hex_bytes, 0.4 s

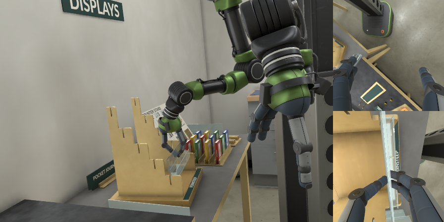R 1 350 1132, 13 99 -2, 96 -13 -26, 0, tips 0 -8 144, 12 7 146, -12 7 146. L 177 178 507, -6 97 25, 20 26 -94, 126, tips 0 75 145, 12 -74 147, -12 -74 147. Base. Camera 504, -2 16 99, 99 11 0

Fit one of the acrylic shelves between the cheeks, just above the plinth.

8137DF8F17FC7D77F9FFF80080180E800800800800800800800800800800800800000800800800800800800800800800800800800
